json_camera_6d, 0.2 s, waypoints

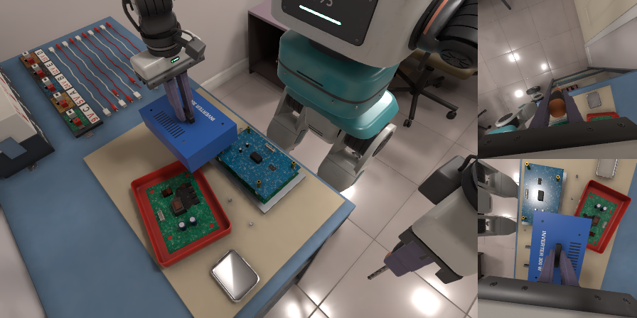R -125 -109 629, 5 57 82, -74 57 -36, 14. L 213 122 342, 5 57 82, -85 46 -26, 29. Base. Camera 614, -5 -57 -82
{"right": {"position": [-0.125, -0.109, 0.629], "rotation": [0.672, 0.590, -0.447, -0.739, 0.572, -0.356], "gripper": 0.014}, "left": {"position": [0.213, 0.122, 0.342], "rotation": [0.528, 0.683, -0.505, -0.848, 0.461, -0.262], "gripper": 0.029}, "base": [0.000, 0.000, 0.000]}

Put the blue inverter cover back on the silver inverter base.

{"right": {"position": [-0.074, -0.098, 0.611], "rotation": [0.674, 0.586, -0.450, -0.737, 0.577, -0.353], "gripper": 0.000}, "left": {"position": [0.213, 0.122, 0.342], "rotation": [0.528, 0.684, -0.504, -0.848, 0.460, -0.263], "gripper": 0.000}, "base": [0.000, 0.000, 0.000]}
